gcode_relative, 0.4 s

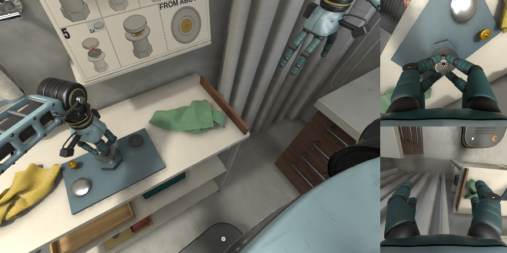R 348 -451 286, 0 0 -100, 0 100 0, 112, tips 19 -66 131, 19 66 131, -19 66 131, -19 -66 131. L 532 129 105, 0 0 -100, 77 63 0, 5, tips 19 10 130, 19 -11 130, -19 -11 130, -19 11 130. Base. Camera 144 81 630, 47 -33 -82, -58 -82 0

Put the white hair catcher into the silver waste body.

T2 G91 G1 X0.7 Y1.2 Z-2.3 A0.0 B0.0 C0.0 S0.0
T2 M100 (index) 1.0 0.2 -0.4
T2 M100 (middle) 1.0 -0.9 0.5
T2 M100 (ring) 1.0 -0.4 -0.1
